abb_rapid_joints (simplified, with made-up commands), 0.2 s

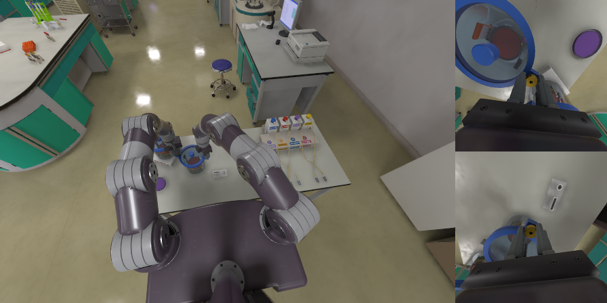R joints -27 67 16 60 0 38 -88, 509 39 162, 0 0 -100, -91 -42 0, 23. L joints 2 63 20 62 -1 34 10, 551 210 162, 1 1 -100, -20 98 0, 23. Torso joints 958. Base. Camera 13 -10 970, 52 -9 -85, -16 -99 0
T_ROB_R: MoveAbsJ [-27.0,66.8,15.9,59.7,-0.2,37.6,-87.6], v10, fine, tool0;
T_ROB_R: g_MoveTo 22.8;
T_ROB_L: MoveAbsJ [2.3,62.6,20.2,62.4,-0.6,34.0,10.0], v10, fine, tool0;
T_ROB_L: g_MoveTo 23.5;
Set_torso [958.0];
Set_base [0.0,0.0,0.0];

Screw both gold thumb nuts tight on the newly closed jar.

T_ROB_R: MoveAbsJ [-26.8,66.6,16.2,59.8,0.4,37.2,-63.0], v10, fine, tool0;
T_ROB_R: g_MoveTo 20.8;
T_ROB_L: MoveAbsJ [2.3,62.6,20.3,62.3,-0.4,34.0,-15.4], v10, fine, tool0;
T_ROB_L: g_MoveTo 20.8;
Set_base [0.1,0.1,0.0];
